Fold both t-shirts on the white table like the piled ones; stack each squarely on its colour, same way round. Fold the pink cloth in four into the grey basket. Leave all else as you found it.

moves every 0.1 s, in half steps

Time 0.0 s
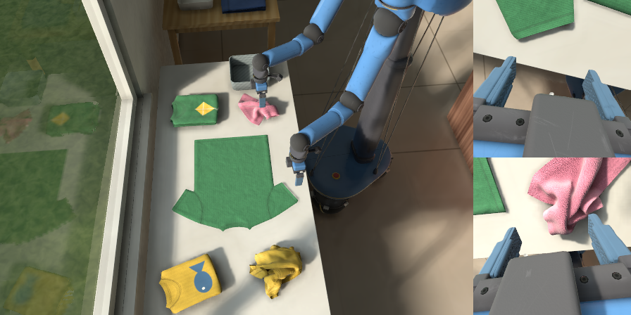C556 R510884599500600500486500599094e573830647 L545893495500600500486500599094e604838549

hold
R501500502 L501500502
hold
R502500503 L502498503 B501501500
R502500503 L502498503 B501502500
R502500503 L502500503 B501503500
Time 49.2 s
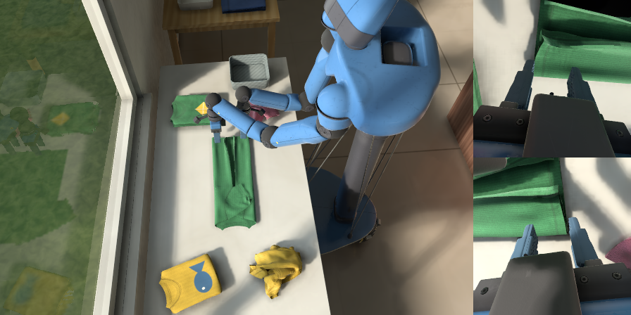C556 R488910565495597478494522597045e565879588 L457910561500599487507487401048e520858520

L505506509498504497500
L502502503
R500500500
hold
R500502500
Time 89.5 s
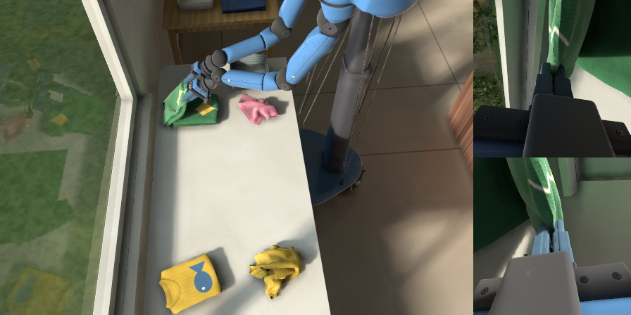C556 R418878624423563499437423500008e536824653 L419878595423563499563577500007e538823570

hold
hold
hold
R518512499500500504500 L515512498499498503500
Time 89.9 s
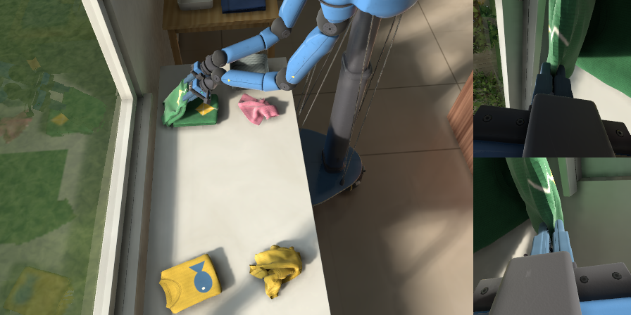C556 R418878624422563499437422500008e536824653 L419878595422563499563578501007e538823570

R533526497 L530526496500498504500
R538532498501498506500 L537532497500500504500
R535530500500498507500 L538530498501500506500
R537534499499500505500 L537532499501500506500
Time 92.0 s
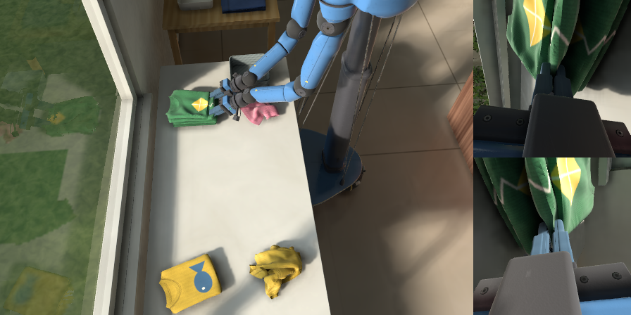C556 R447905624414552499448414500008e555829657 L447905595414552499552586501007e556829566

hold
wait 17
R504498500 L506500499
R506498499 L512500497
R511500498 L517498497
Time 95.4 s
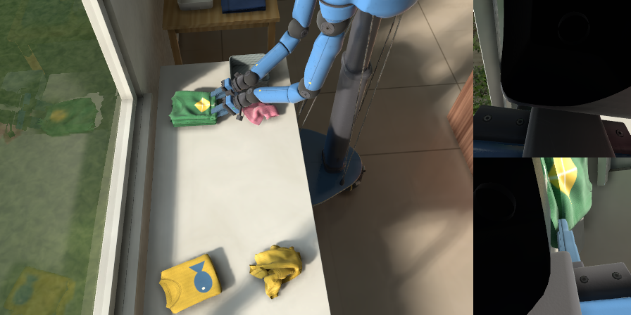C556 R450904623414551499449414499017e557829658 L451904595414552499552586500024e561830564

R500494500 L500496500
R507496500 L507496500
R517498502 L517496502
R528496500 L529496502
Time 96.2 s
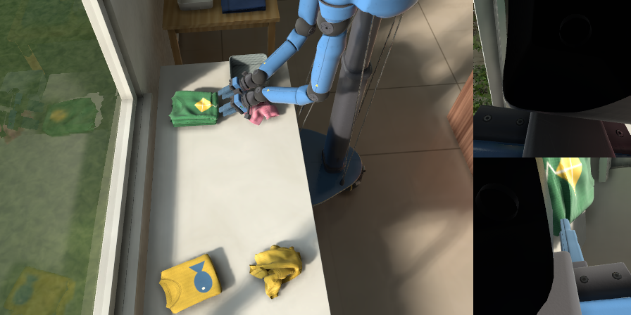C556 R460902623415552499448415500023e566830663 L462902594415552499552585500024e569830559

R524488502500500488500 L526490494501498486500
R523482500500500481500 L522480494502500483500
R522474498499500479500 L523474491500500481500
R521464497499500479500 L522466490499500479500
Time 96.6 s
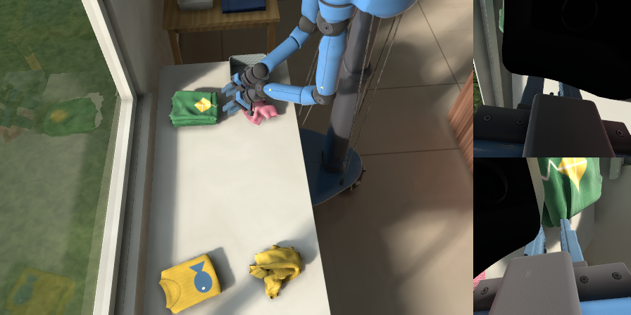C556 R465898623421562499438421500023e571830667 L467898593421562499562579501024e576830555

R521458499501500478500 L520458486499500479500
R519454500501500478500 L519454484499500479500
R513454499500500481500 L515454486499502482500
R509472499 L509472492500502488500
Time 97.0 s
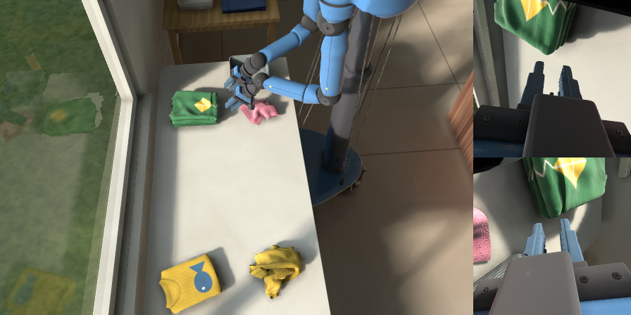C556 R469887623432574500426432499023e573830668 L471888590432574499574568500024e580830553

R503492501501500497500
hold
hold
hold
L500498500
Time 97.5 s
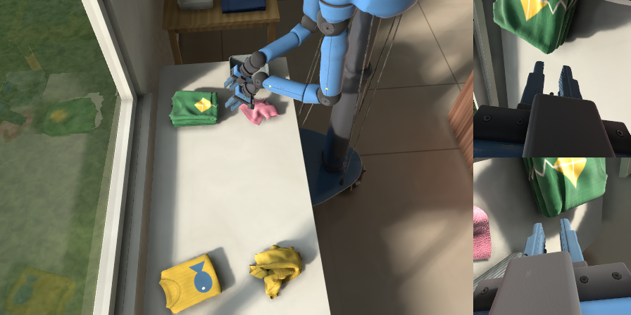C556 R469887623433574500426433499023e573830668 L471888590433574499574567501024e580830553

B500501500
B500504500
B499509500
B498514500
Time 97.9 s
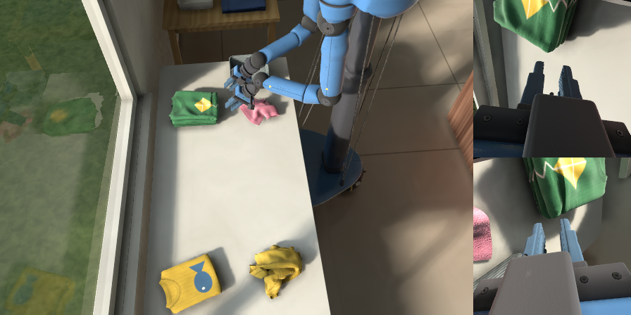C556 R469888622433574500426433499023e573830667 L471887589433574499574567500024e580830551

B498518501
R501498495500500500500 B498522501
B498526500
B497529500
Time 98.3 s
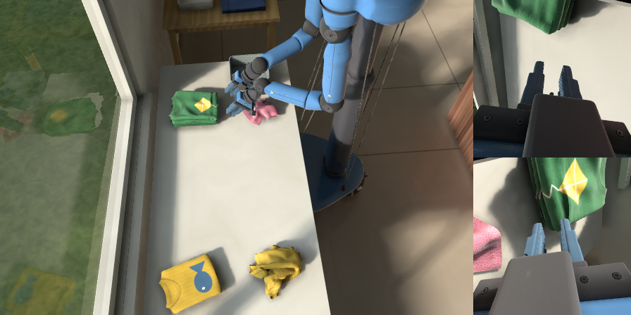C556 R471887612433574499426433499023e575830657 L473887579433574499574567501024e582830542

B497533501
B497536501
B497540501
B496543501
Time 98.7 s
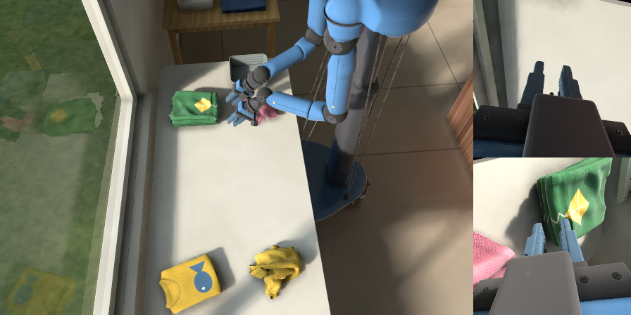C556 R472887596433574499426433499023e576830641 L475887563433574499574567501024e584830526

B495546501
B495549501
B495551501
B495553501
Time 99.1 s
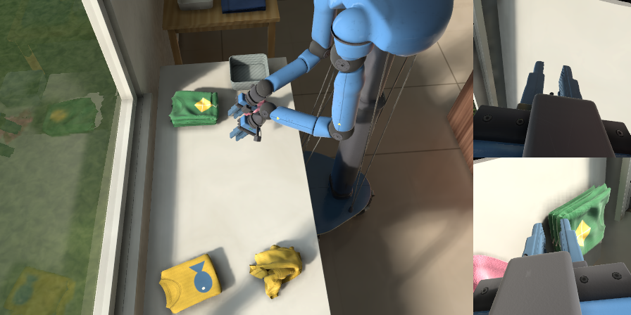C556 R475887574433574499426433499023e579830620 L478887541433574499574567501024e587830505

B495554501
B495556501
B495557501
B495557501
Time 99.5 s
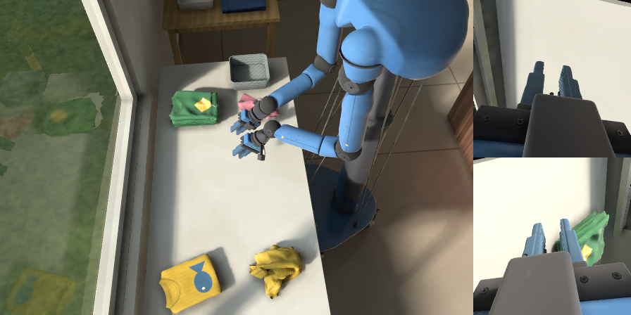C556 R478887552433574499426433499023e582830596 L480887519433574499574567501024e590830480

B495557501
B495558501
B495558501
B494557501
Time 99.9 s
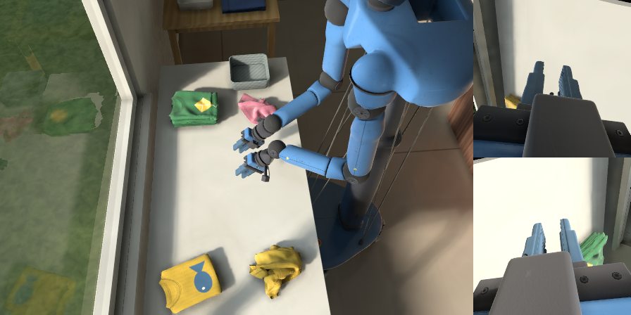C556 R481887523433574499426433498023e585830570 L484887490433574498574567502024e593830455

B494555501
B495554501
B496553501
B496551501
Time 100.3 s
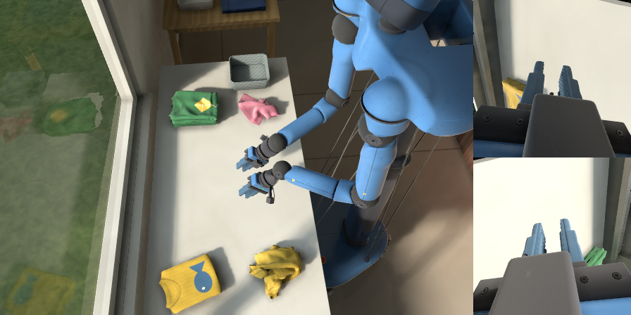C556 R485887499433574499426433498023e588830546 L488887466433574498574567502024e597830431

B495548501
B495545501
B496542501
B497539501
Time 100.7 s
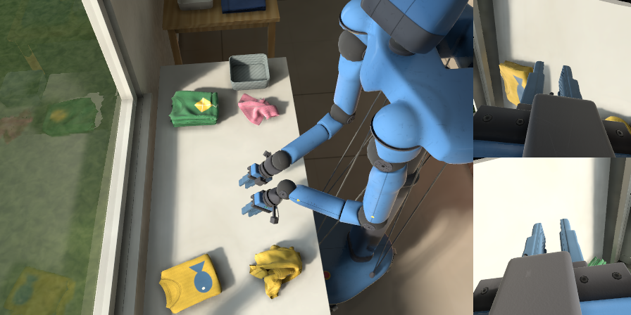C556 R487887481433574498426433498023e591830526 L490888447433574498574567502024e600830411

B497536500
B497533500
B497529501
B497525501
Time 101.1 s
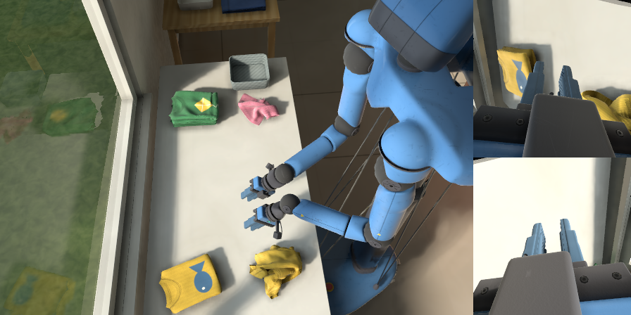C556 R489887463433574498426433498023e593830511 L492887430433574498574567502024e602830396

B498521500
B499517500
B499512500
B499508500
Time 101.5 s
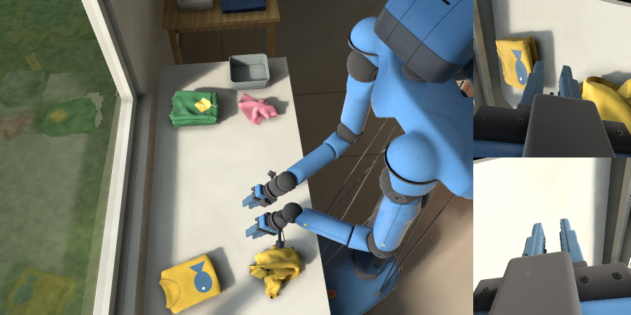C556 R491887456433574498426433498023e594830504 L494887423433574498574567502024e603830389

hold
hold
hold
hold
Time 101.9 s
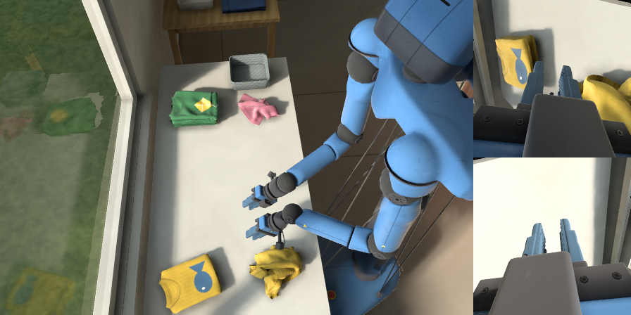C556 R491887455433574498426433498023e594830503 L494887422433574498574567502024e603830388

hold
hold
R504496486501500495503 L504496484501500495503
R508494474500500488508 L507494468500500488508
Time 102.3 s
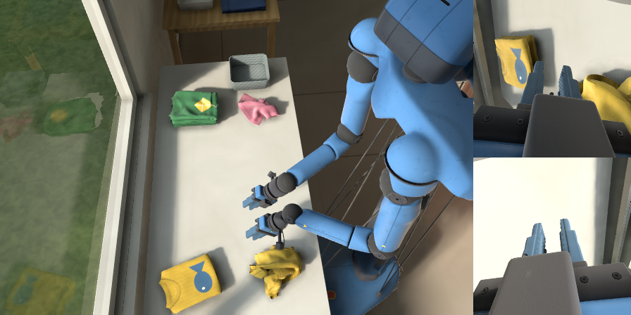C556 R491887455433574498426433498023e593830502 L494887422433575498574567502024e604830388

R509490464500500484500 L507492456500500484500
R509490460500500481512 L508490451500500481513
R511490456499498479500 L510488446500498481500
R512488453501498478506 L512488442499498479505
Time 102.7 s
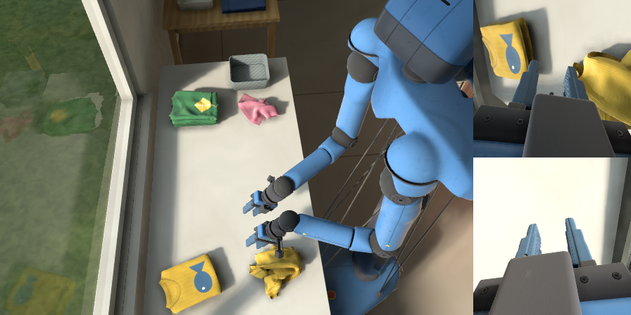C556 R493885446445583498417445497036e587830498 L496885410445583498583555503037e605830389

R513486451500500477500 L514488436500500477500
R513486448500500477505 L512488435500500477506
R512488446502498476500 L511488436500498477500
R512488446502498476505 L511486436500498477505
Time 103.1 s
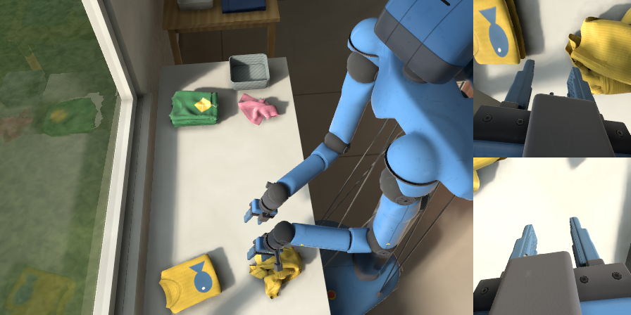C556 R496882434460592499408460496047e579829489 L499882396460592499592540504048e602830391

R514486450500500477500 L511486436500498477500
R514486452500500477504 L510488438500500477504
R513488455501500478500 L511490445500500477500
R511488459500500481503 L510490450499498479503
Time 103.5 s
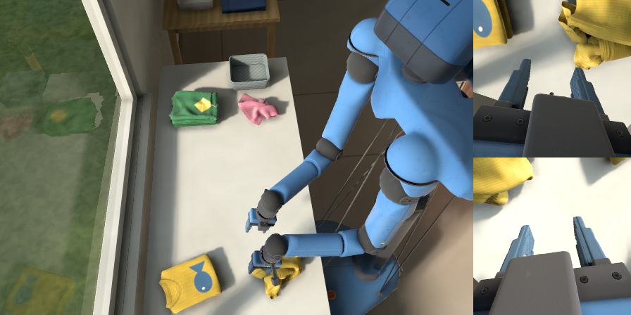C556 R499880424476597500403476496056e570826480 L501880383477597500597523504057e594830392

R509490464500500484500 L509490455500498484500
R507492473499500487500 L506492464499500487500
R504496484499500491500 L504496479
L501498495
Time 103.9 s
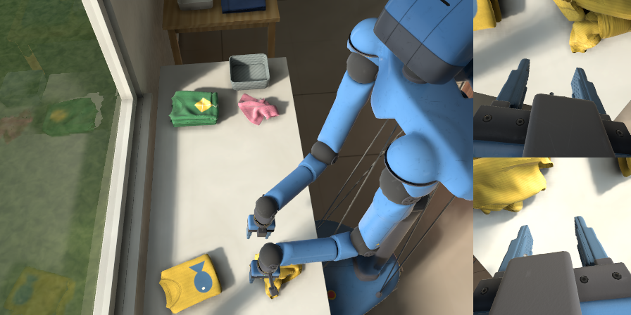C556 R501878418486599500401486496059e565824475 L503878375486599500599514504060e589830391

hold
hold
hold
hold
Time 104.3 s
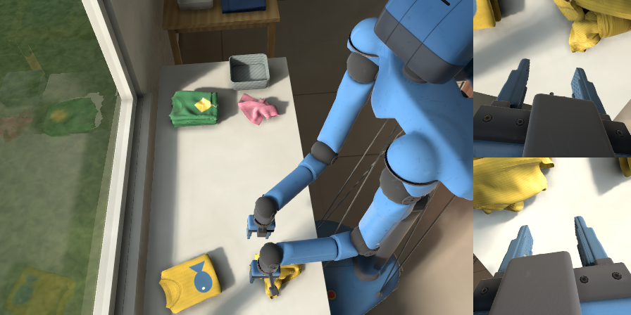C556 R501878418486599500401486496059e565823475 L503878375486599499599514504060e589830391

hold
R498500501 L498500501
hold
R501500502
hold
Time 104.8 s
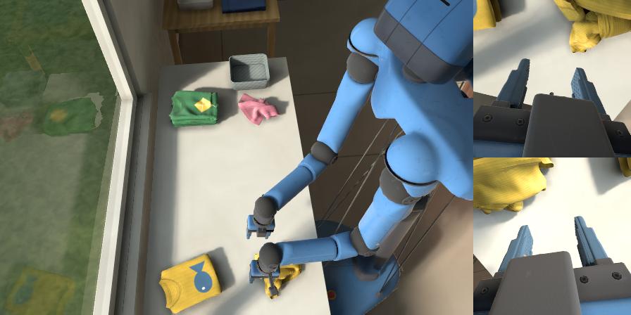C556 R501878418486599500401486496059e565823475 L503878375486599499599514504060e589830391

hold
R501500506 L501500502502494499500
R503500512498500501500 L500502504502488499497
R504500519 L501502506502484499500
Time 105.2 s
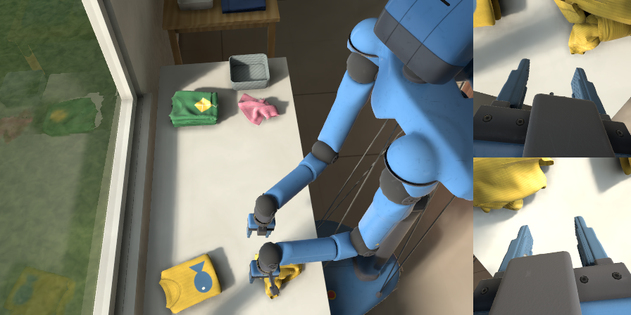C556 R501878419486599499401486496059e566824476 L503879376486599500599514509060e589830391

R503500521499498503500 L501500506501482497500
R504498523499498503500 L501502506501480497500
R507500524497500502500 L501504506503478498500
R505500525 L501504506503476498500
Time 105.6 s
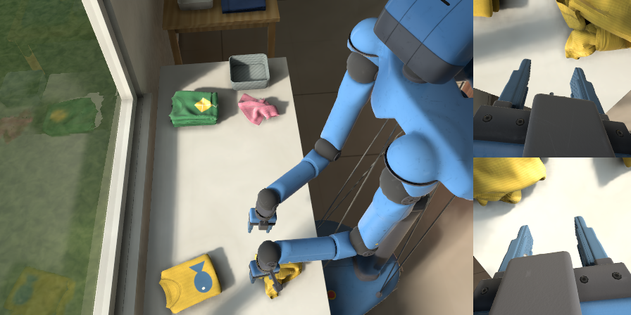C556 R502878425484599497401484495059e569826480 L503879377488599499596511526057e588830391

R505500527499500503500 L500504507503476498496
R505498527499500503500 L501506509503474498500
R507500528497500502500 L501506509503472498500
R506500529497500502500 L499506510502472496500
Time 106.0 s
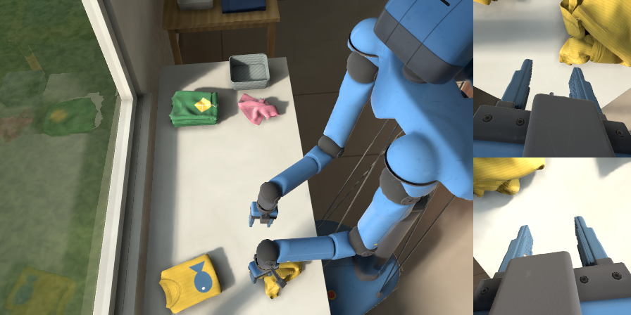C556 R503878431483598495402482496059e573828485 L503881379490600499588509546053e588830391

R508500533499500503500 L500508512502472496496
R508500533499500503500 L500508512503472498500
R507500531498500504500 L500508512503472498500
R507500531 L498510513503470498500
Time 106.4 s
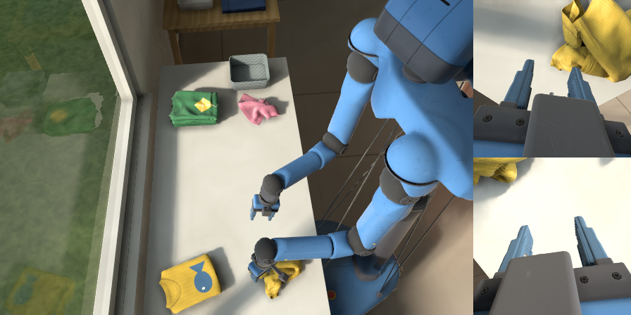C556 R505878438480598494402480496059e578829490 L503883382493600500577506564049e587830391

R508500533497500502500 L498510513501470497496
R508500533497500502500 L500510512501470497500
R508500533498500504500 L500512512502470496500
R507500531498500504500 L498514513502472496500
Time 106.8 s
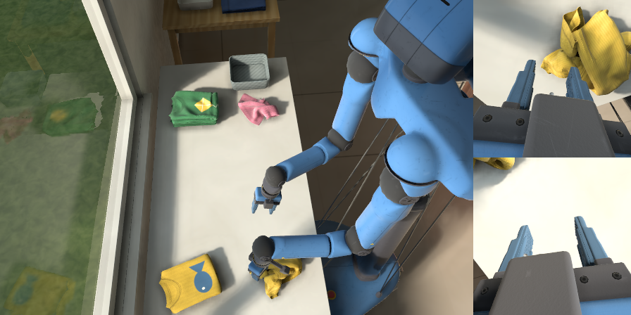C556 R506878445478597492403478496059e583830495 L502885384495600500560503580045e585830391

R507500531498500504500 L498514513501472497497
R507498528496500505500 L498514513501472497500
R508500530 L498516513502472499500
R507500528497500502500 L499516514502474499500
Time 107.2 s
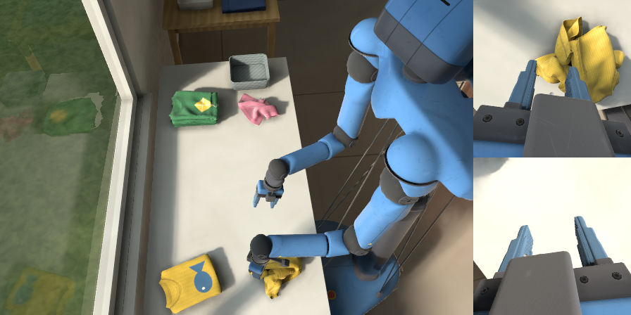C556 R508878452476596489403475497059e589830499 L502889387497600500541502591042e584830391

R506500526497500502500 L499516514501476497496
R508500525498500504500 L498514513501476497500
R505500525498500504500 L498514513501478497500
R506500522 L500514512502480499500
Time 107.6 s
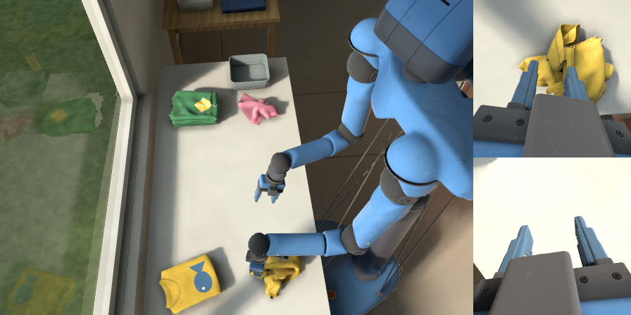C556 R509878457474596487404473497059e594830502 L502892390499600500525501597038e582830392

R505500520498500501500 L499512510502482499500
R505500516498500504500 L501512509501484497500
R504500514 L500510507499486498500
R503500510 L499506505500492500500
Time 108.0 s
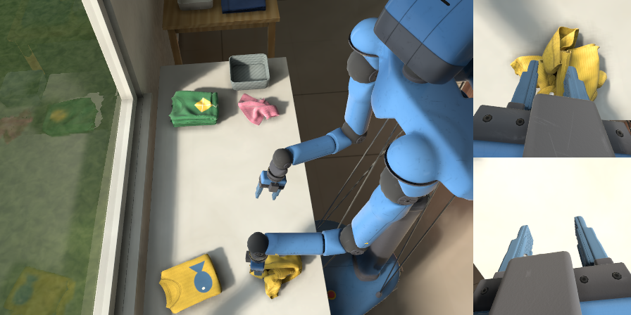C556 R510878461472595486404472498059e598830504 L502895392500600500513500599038e581829392

hold
hold
hold
L502508499
L502520499
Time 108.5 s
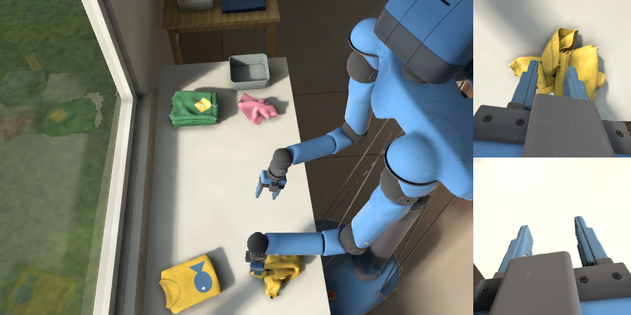C556 R510878461472595486404472498059e598830504 L501896392500600500513500599038e581829392

L502528499
L501530497
L501530497
L502530499
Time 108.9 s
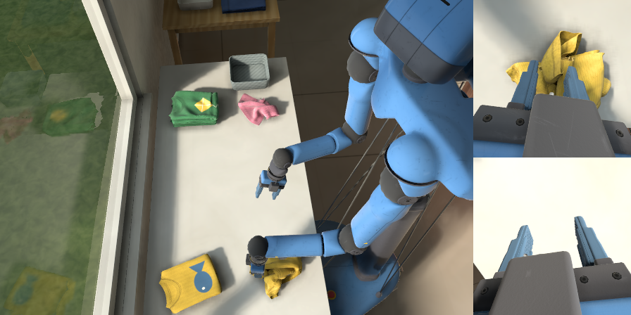C556 R510878461472595486404472498059e598830504 L502902392500600500513500599038e580829392

L502528499
L502522499
L502512499
hold
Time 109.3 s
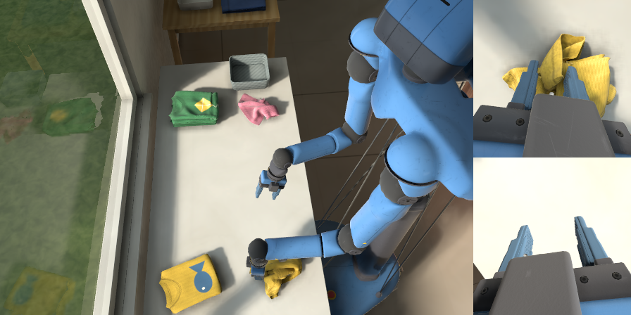C556 R510878461472595486404472498059e598830504 L502907392500600500513500599038e579829392

hold
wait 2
L500500504500498500492
L501500506500498500484
L502500508
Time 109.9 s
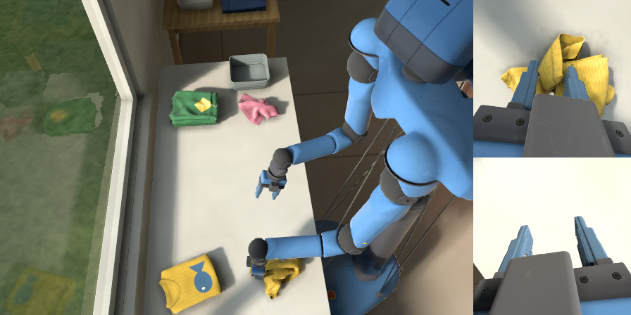C556 R510878461472595486404472498059e598830504 L502907392500600500512500599038e580829392

L502500508500500500475
L501498509
L500498507500502500494
L501500509500500500494
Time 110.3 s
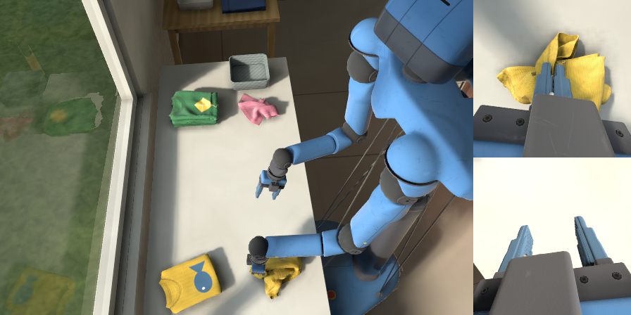C556 R510878461472595486404472498059e598830504 L502907394500600500513500599004e580829392

L502500508500500500495
hold
L501500502
hold
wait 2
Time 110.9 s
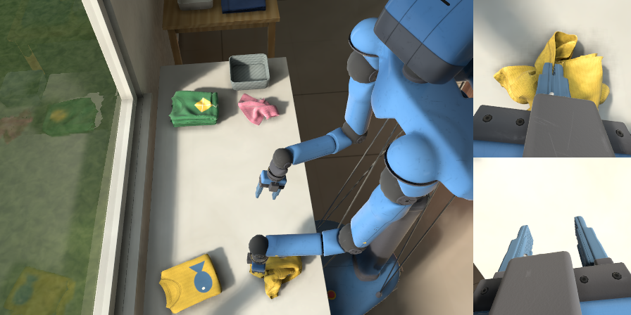C556 R510878461472595486404472498059e598830504 L502907395500600500513500599002e580829392

L498488497
L496474493
L495466491
L497462490
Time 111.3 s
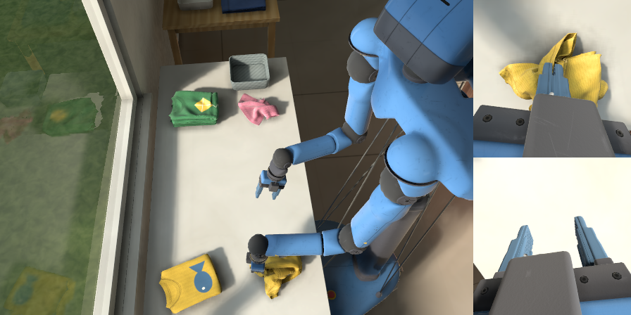C556 R510878461472595486404472498059e598830504 L502903394500600500513500599002e580829392

L496460489
L496460489
L495464491
L496472493
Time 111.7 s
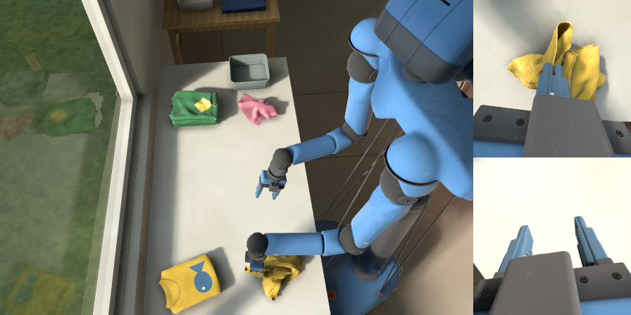C556 R510878461472595486404472498059e598830504 L501895392500600500513500599002e581829392

L497484495
L499494498
hold
hold
